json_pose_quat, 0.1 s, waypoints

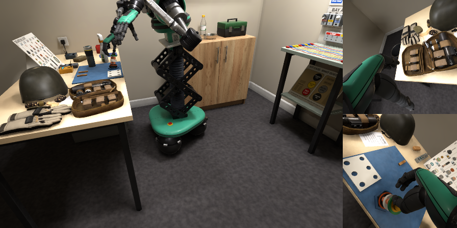R 454 -4 871, 1 1 -100, 91 41 1, 21, tips 19 34 122, 24 70 125, 6 70 125, -10 41 62, -21 40 58. L 346 479 1032, 0 1 -100, -85 -53 -1, 96, tips 15 12 123, 21 -106 124, 4 -106 125, -12 -107 122, -28 -104 102. Base. Camera 388 1541 1207, -19 -84 -51, -97 25 -5
{"right": {"position": [0.454, -0.004, 0.871], "rotation": [0.001, 0.543, 0.839, 0.007], "gripper": 0.021, "thumb": [0.019, 0.034, 0.122], "index": [0.024, 0.070, 0.125], "middle": [0.006, 0.070, 0.125], "ring": [-0.010, 0.041, 0.062], "little": [-0.021, 0.040, 0.058]}, "left": {"position": [0.346, 0.479, 1.032], "rotation": [0.005, -0.874, 0.485, 0.001], "gripper": 0.096, "thumb": [0.015, 0.012, 0.123], "index": [0.021, -0.106, 0.124], "middle": [0.004, -0.106, 0.125], "ring": [-0.012, -0.107, 0.122], "little": [-0.028, -0.104, 0.102]}, "base": [0.000, 0.000, 0.000]}

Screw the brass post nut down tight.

{"right": {"position": [0.454, -0.006, 0.870], "rotation": [0.000, 0.539, 0.842, 0.005], "gripper": 0.051, "thumb": [0.011, 0.008, 0.124], "index": [0.023, 0.075, 0.125], "middle": [0.006, 0.075, 0.125], "ring": [-0.010, 0.041, 0.065], "little": [-0.021, 0.040, 0.059]}, "left": {"position": [0.346, 0.478, 1.032], "rotation": [0.006, -0.872, 0.489, 0.001]}}
